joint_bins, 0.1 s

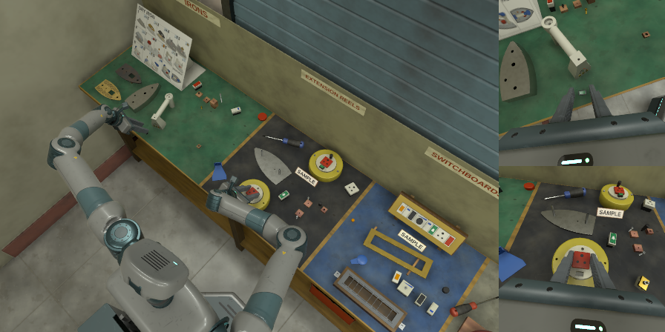R joints 70 -14 -104 87 -150 93 108, 572 222 64, 68 -1 -74, -1 -100 0, 41. L joints 83 89 -121 59 -36 40 -65, 453 845 50, 49 -7 -87, -14 -99 0, 37. Torso joints 770. Camera 105 -362 1657, 30 38 -88, 71 -70 -6

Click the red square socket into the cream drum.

128 128 128 129 128 129 128 61 129 129 128 130 126 128 129 73 128
